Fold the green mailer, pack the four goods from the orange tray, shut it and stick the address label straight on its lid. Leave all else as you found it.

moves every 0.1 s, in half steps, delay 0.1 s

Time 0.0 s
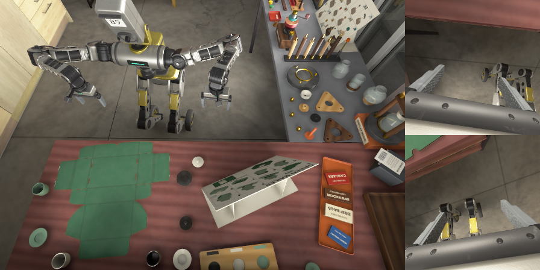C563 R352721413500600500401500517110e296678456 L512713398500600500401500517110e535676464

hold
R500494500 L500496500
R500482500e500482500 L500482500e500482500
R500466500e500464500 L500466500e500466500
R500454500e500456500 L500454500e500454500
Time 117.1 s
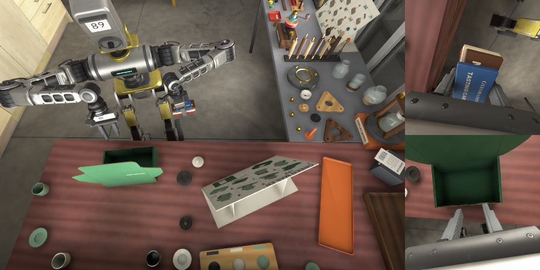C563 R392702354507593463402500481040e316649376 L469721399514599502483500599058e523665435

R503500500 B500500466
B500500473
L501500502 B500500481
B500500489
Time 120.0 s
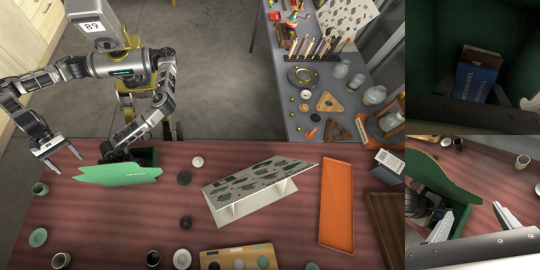C563 R363696319541577451423500436080e287667393 L407749334514599501491500600058e455677376

L500512500500500500514
L500506500
R500500500
hold
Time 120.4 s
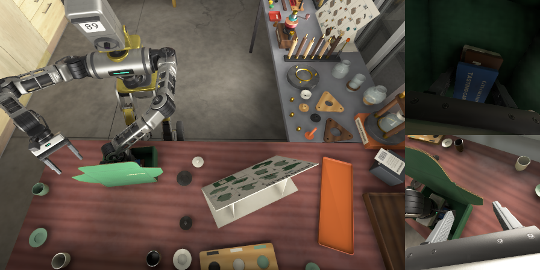C563 R363696319541577451423500436080e287668393 L407751334514599501492500600072e454678376

hold
hold
L500460500
L501420502
L502392506500498500500e510438510
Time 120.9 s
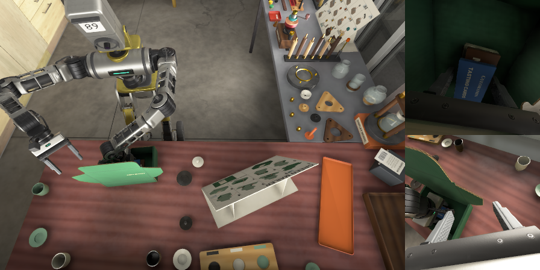C563 R363696319541577451423500436080e287668393 L407743334514599501491500600072e456674377

L506386513498494501500
L529394523490474510500
L555412532484454518500
L573436536478438523500e627448551
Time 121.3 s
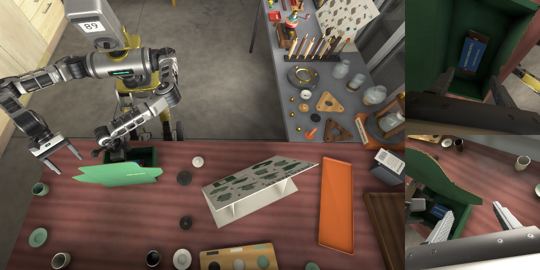C563 R363696319541577451423500436080e287668393 L413720339507600496473506596072e469660382

L580456538474428529500
L586460526473428533500
L591454503471436537505
L584448467469454541500
